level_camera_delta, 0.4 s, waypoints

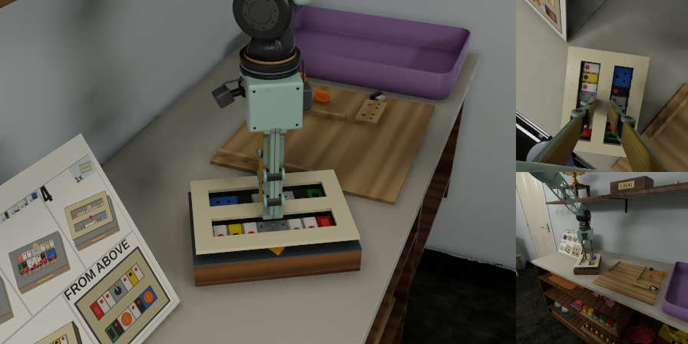R 12 667 912, 0 100 0, -13 0 99, 32. Base. Camera 758, -1 56 83, 100 1 0

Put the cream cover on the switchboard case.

R499503501499500500491 B500500500
